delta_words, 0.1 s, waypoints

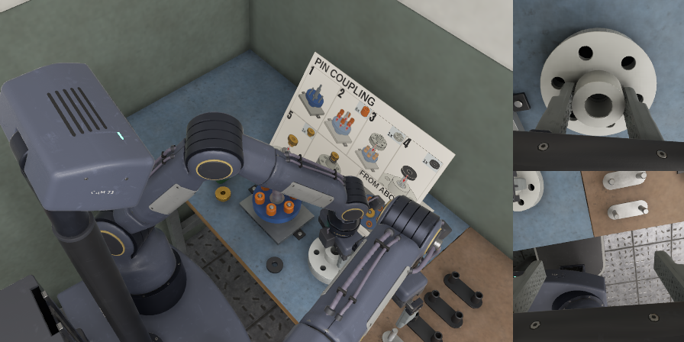R 208 857 373, 0 100 0, 57 0 -82, 110. L 179 1086 571, 0 100 0, 42 0 -91, 47. Base. Camera 1133, 0 80 59, 100 0 0

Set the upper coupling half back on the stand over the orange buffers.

R away 1 tipaway 0 L up 5 tipaway 0 close 13 B501500499
